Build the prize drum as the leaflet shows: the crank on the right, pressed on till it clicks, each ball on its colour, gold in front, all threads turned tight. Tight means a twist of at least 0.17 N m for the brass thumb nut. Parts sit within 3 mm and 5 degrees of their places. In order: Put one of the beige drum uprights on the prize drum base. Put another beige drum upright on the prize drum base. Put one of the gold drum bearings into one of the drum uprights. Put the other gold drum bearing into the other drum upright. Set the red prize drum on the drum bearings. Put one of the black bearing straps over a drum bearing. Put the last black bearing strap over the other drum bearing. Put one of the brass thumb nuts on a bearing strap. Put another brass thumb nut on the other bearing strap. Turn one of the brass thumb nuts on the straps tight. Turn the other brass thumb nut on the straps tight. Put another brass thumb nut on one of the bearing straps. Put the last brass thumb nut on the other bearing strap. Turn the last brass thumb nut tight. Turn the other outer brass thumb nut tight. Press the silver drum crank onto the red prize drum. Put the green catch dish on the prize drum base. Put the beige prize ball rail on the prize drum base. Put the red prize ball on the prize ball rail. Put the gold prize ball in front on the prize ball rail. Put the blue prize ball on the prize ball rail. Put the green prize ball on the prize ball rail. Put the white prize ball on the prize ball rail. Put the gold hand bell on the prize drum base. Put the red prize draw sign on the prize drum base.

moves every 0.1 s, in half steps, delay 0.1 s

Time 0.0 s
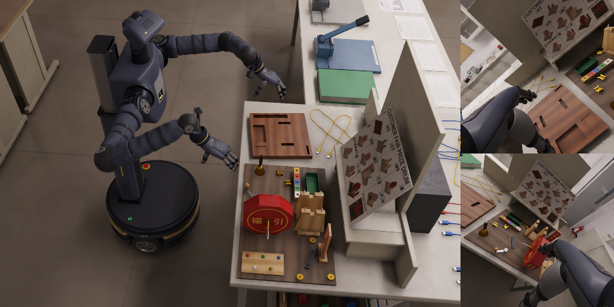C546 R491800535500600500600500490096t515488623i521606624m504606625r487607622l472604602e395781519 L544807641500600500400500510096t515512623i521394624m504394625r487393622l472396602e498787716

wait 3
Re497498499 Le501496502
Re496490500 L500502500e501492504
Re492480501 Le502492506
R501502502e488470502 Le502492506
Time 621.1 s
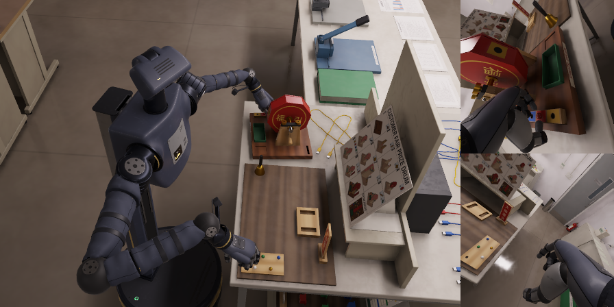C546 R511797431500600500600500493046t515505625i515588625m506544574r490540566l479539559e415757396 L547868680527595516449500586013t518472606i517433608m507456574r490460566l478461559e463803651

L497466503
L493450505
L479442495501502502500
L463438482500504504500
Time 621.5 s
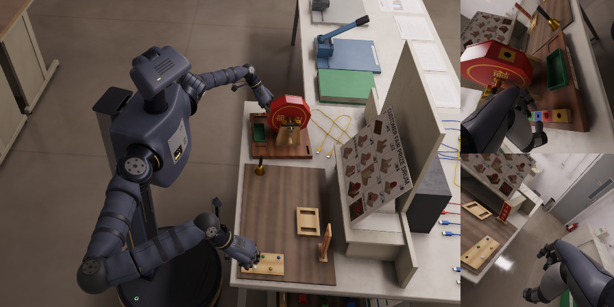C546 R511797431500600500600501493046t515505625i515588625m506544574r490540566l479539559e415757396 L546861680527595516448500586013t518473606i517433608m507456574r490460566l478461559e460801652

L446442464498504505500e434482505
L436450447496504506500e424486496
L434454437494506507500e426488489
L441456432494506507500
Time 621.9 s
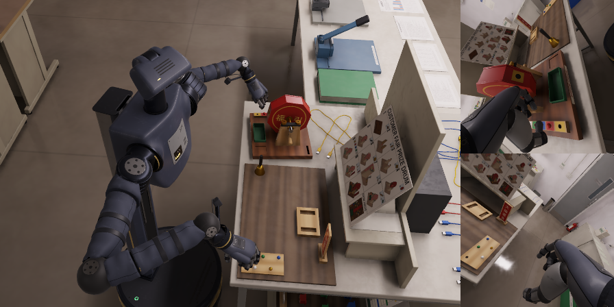C546 R511797431499600500600501493046t515505625i515588625m506544574r490540566l479539559e415757396 L535848673524596514451499587013t518473606i517433608m507456574r490460566l478461559e446797653

L458466422496506506500e453510477
L476476413496506506500e473524474
L496482403495506508500e492520484
L509488397495508508500
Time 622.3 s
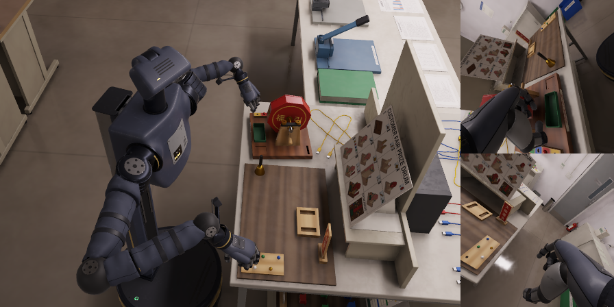C546 R511797431500600500600500493046t515505625i515588625m506544574r490540566l479539559e415757396 L526840655521597511455500589013t518473606i517433608m507456574r490460566l478461559e435799648

L512490395496508508500
L512490395496506508500
L512488395496506508500
L512488395496508508500
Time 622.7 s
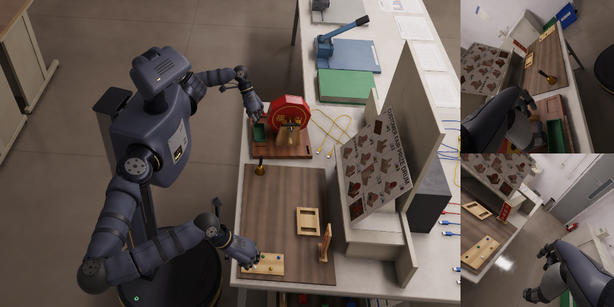C546 R511797431500600500600500493046t515505625i515588625m506544574r490540566l479539559e415757396 L528838632515599508460499592013t518473606i517433608m507456574r490460566l478461559e437800648

L512490395496508508500
L512490395494506507500
L512490395494506507500
L512490395496506508500
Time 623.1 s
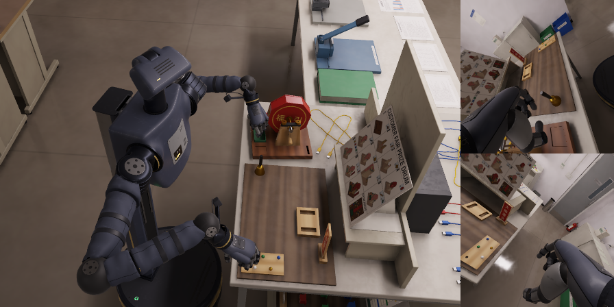C546 R511797431500600500600500493046t515505625i515588625m506544574r490540566l479539559e415757396 L530835609509599505465499594013t518473606i517433608m507456574r490460566l478461559e446801650

L514488394496506508500
L514490394496506506500
L512494395496506506500
L512498395496506506500
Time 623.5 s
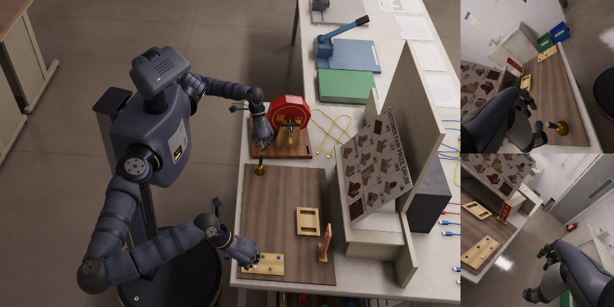C546 R511797431500600500600500493046t515505625i515588625m506544574r490540566l479539559e415757396 L533833582503600502470499595013t518473606i517433608m507456574r490460566l478461559e470801652

L510506396
L510516396
L509524397498500501500
L508528395
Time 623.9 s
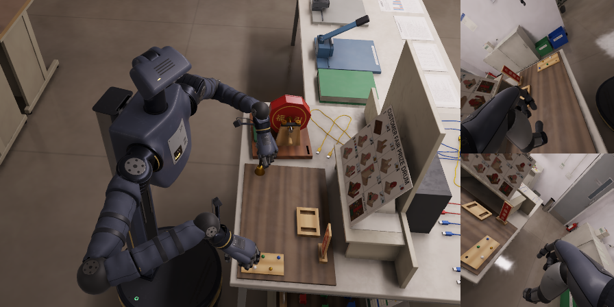C546 R511797431500600500600500493046t515505625i515588625m506544574r490540566l479539559e415757396 L535835562501600501472499596013t518473606i517433608m507456574r490460566l478461559e484805646

L508528395
L508528395
L506528395
L507528397
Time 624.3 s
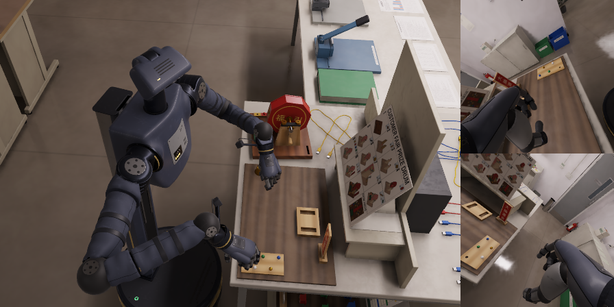C546 R511797431500600500600500493046t515505625i515588625m506544574r490540566l479539559e415757396 L537841539500600501472499596013t518473606i517433608m507456574r490460566l478461559e494818627

L507528397e516534405
L507528397e511528404
L507528397497502499500e513520408
L507528397
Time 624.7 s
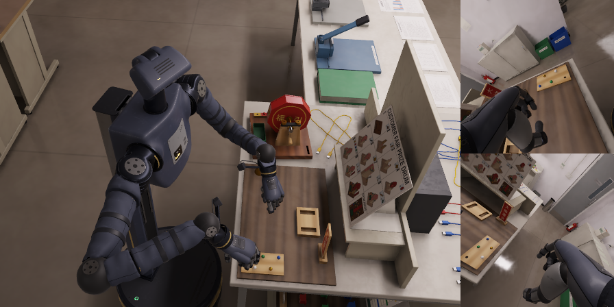C546 R511797431500600500600500493046t515505625i515588625m506544574r490540566l479539559e415757396 L539847516500600501472499596013t518473606i517433608m507456574r490460566l478461559e499825605

L507528397
L507528397e521496420
L507530397e538480429
L508530401e530478427
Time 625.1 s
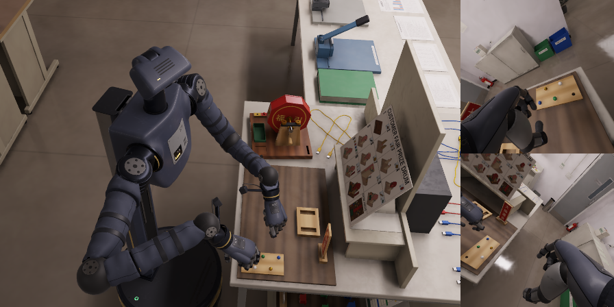C546 R511797431500600500600500493046t515505625i515588625m506544574r490540566l479539559e415757396 L540854493500600500473500596013t518473606i517433608m507456574r490460566l478461559e504826586

L508528405
L506524412
L503518433
L504512458
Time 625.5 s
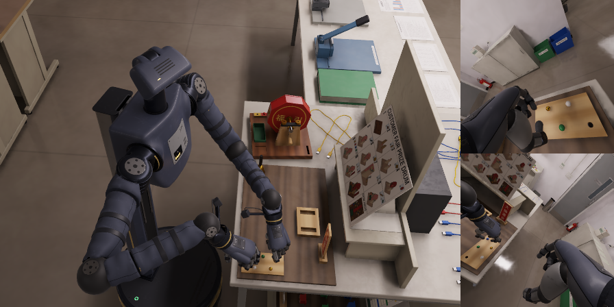C546 R511797431500600500600500493046t515505625i515588625m506544574r490540566l479539559e415757396 L542860472500600501473499596013t518473606i517433608m507456574r490460566l478461559e508822568

L504506482
hold
hold
hold
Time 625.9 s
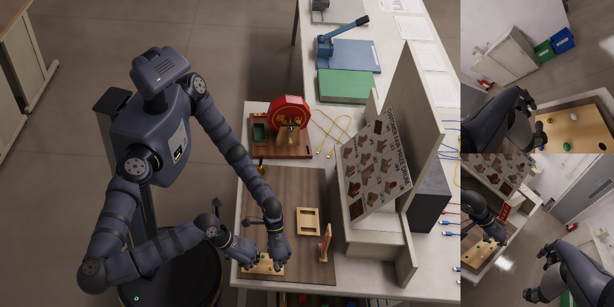C546 R511797431500600500600500493046t515505625i515588625m506544574r490540566l479539559e415757396 L542861466500600500473500596013t518473606i517433608m507456574r490460566l478461559e508820563

hold
L500512500
L498524501
L496536501
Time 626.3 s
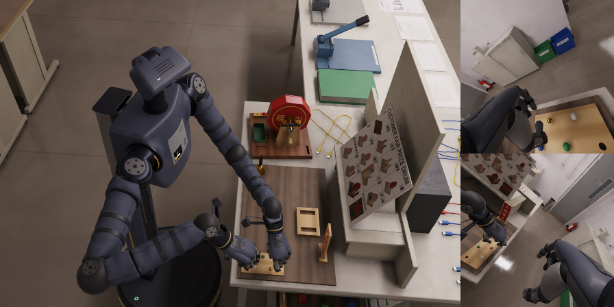C546 R511797431500600500600500493046t515505625i515588625m506544574r490540566l479539559e415757396 L542862466501600500473500596013t518473606i517433608m507456574r490460566l478461559e508820563

L496544501501500502500
L497546499e502500499
L497538499e510494505
L501524502e508496504
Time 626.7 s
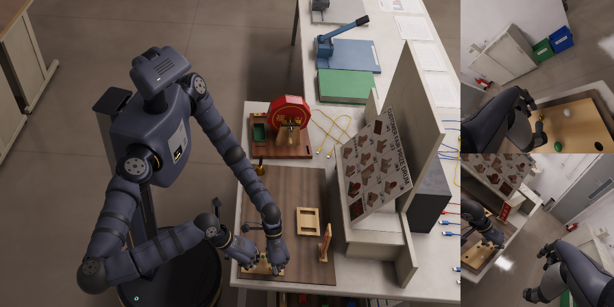C546 R511797431500600500600500493046t515505625i515588625m506544574r490540566l479539559e415757396 L542871466499600500473499596013t518473606i517433608m507456574r490460566l478461559e506821563

L501514502e501498502
hold
hold
hold
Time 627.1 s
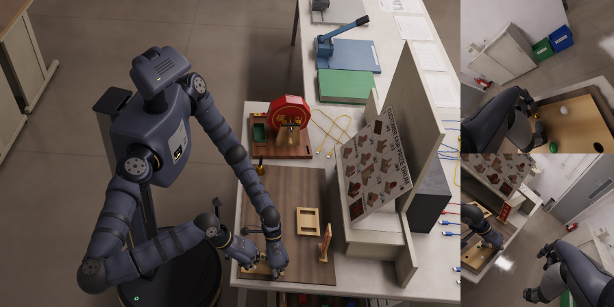C546 R511797431500600500600500493046t515505625i515588625m506544574r490540566l479539559e415757396 L542875466500600500473500596013t518473606i517433607m507456574r490460566l478461559e507820563

hold
Lt500499501i500501501
Lt500495501i501504501
Lt500495500
Li501505500
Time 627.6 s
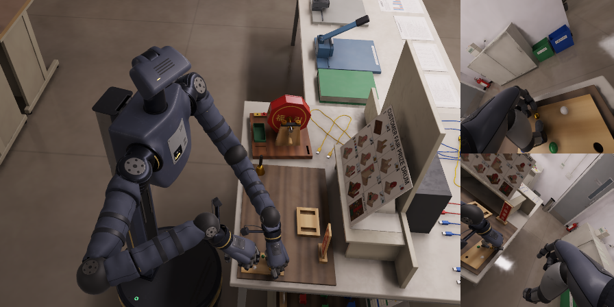C546 R511797431500600500600500493046t515505625i515588625m506544574r490540566l479539559e415757396 L542875466500600500473500596010t518471607i518435608m507456574r490460566l478461559e507821563

Li500505500
Lt500499500i500505500
Lt500498500i500505500
Lt500497500i500502500
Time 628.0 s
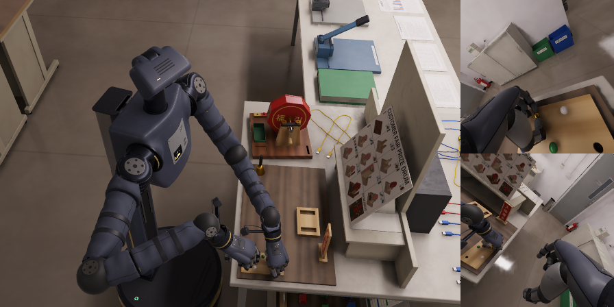C546 R511797431500600500600500493046t515505625i515588625m506544574r490540566l479539559e415757396 L542875466500600500473500596004t518468606i518441608m507456574r490460566l478461559e507821563

Lt500501500
Lt500499499i500502499m500500499r500500499l500499499
Lt501498498i501504498m500500497r500500497l501500497
Lt501496498l501499497
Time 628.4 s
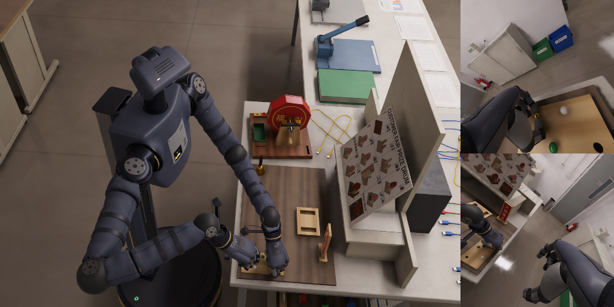C546 R511797431500600500600500493046t515505625i515588625m506544574r490540566l479539559e415757396 L542875466500600500473500596003t518467606i518442608m507456574r490460565l478461559e507821563

Lt500497499m500500497r500500497
Lm500500497r500500497l500500498
Lm500500497l500500498
Li500504499m500500497r500500497l500500498
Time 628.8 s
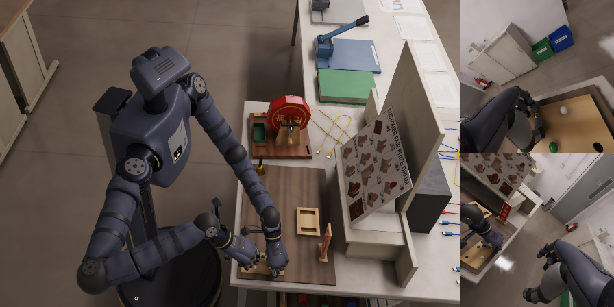C546 R511797431500600500600500493046t515505625i515588625m506544574r490540566l479539559e415757396 L542875466500600500473500596002t518466606i519442607m507456569r490460561l479461556e507821563

L500498500
L500492500m500500497r500499498l500499498
L501472502
L501450504
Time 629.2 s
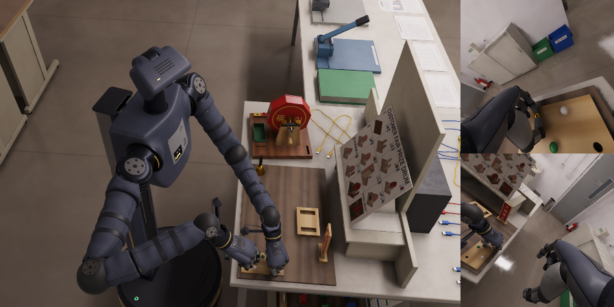C546 R511797431500600500600500493046t515505625i515588625m506544574r490540566l479539559e415757396 L541874466499600500473499596002t518466606i518442608m507456566r491459559l479460553e507821563

L500434517m500499499r499499499l500499499
L497426533
L495428555
L493434573
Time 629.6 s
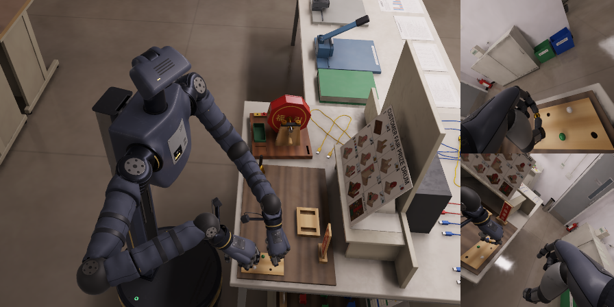C546 R511797431500600500600500493046t515505625i515588625m506544574r490540566l479539559e415757396 L541859471500600500473500596003t518466606i518442608m507455565r490458558l478459552e510820568

L491438584
L490440589
L492442588
L492442588
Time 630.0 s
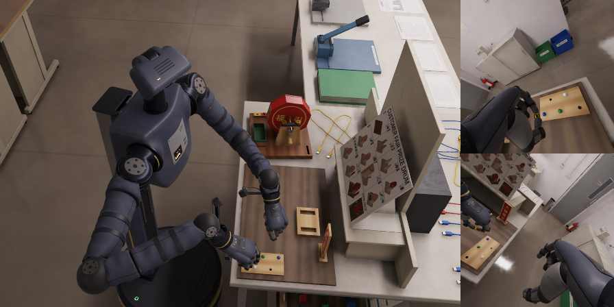C546 R511797431500600500600500493046t515505625i515588625m506544574r490540566l479539559e415757396 L539845490500600500472500596003t518466606i518442608m507455565r490458558l478459552e512820584

L490442589
L490442589
L492442588
L492442588
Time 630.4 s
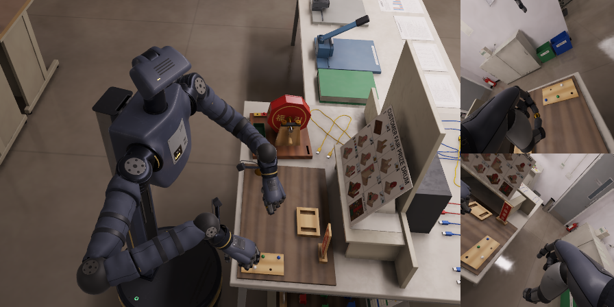C546 R511797431500600500600500493046t515505625i515588625m506544574r490540566l479539559e415757396 L537832509500600500472500596003t518466606i518442608m507455565r490458558l478459552e513818601

L491440586
L491440586
L491448591500500500500
L492460593502500499500
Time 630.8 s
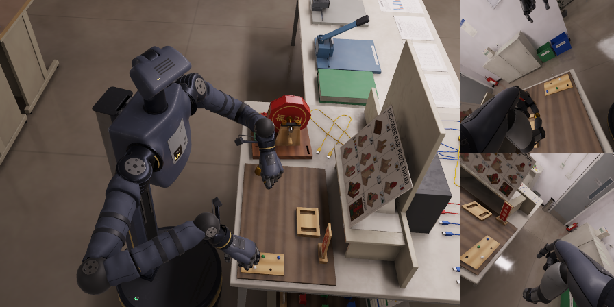C546 R511797431500600500600500493046t515505625i515588625m506544574r490540566l479539559e415757396 L535819529501600500472500596003t518466606i518442608m507455565r490458558l478459552e513811617

L492478595504500499500
L494498598503498497500
L492512595500498496500e425448602
L494516588502498495500e427430595
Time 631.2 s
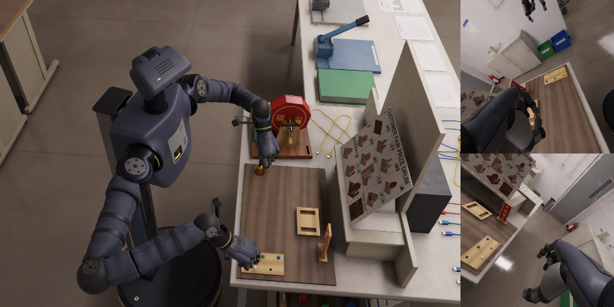C546 R511797431500600500600500493046t515505625i515588625m506544574r490540566l479539559e415757396 L534816550503600501471500596003t518466606i518442608m507455565r490458558l478459552e504801638

L495518579502498495500e431418583
L497516572502500495500e427452557
L495516568502500495500e417508524
L494518570502498495500e406550499
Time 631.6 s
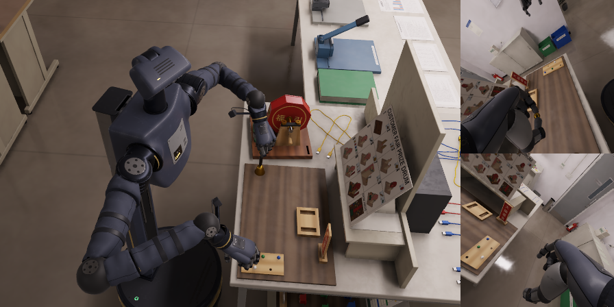C546 R511797431500600500600501493046t515505625i515588625m506544574r490540566l479539559e415757396 L533820567508600502471500596003t518466606i518442608m507455565r490458558l478459552e487788656

L493520586502498495500e393558488
L492524599504498494500e389542488
L492526605504496494500e394524486
L492526605504496494500e404516482
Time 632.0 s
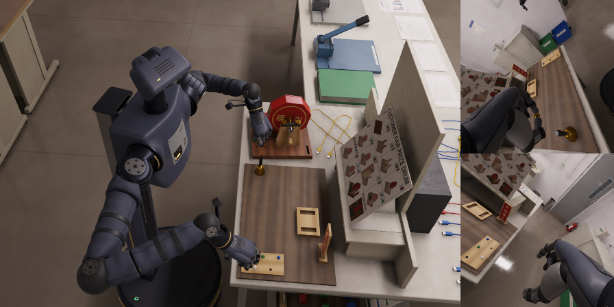C546 R511797431500600500600500493046t515505625i515588625m506544574r490540566l479539559e415757396 L531824586513599504469500595003t518466606i518442608m507455565r490458558l478459552e464798655

L491526603504498494500
L493528603504498494500
L493528603504498494500
L491526603504498494500
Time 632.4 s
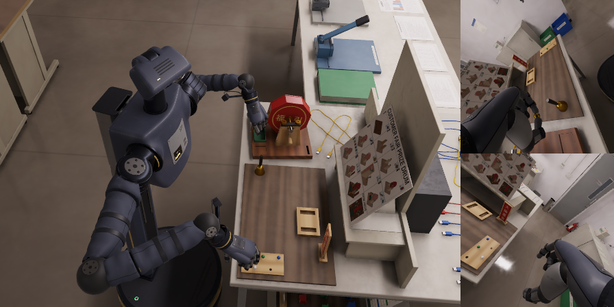C546 R511797431500600500600500493046t515505625i515588625m506544574r490540566l479539559e415757396 L530829609518598506467500595003t518466606i518442608m507455565r490458558l478459552e445800651

L491524603504498494500
L493524603504498492500
L493526603504496492500
L493526601504496494500
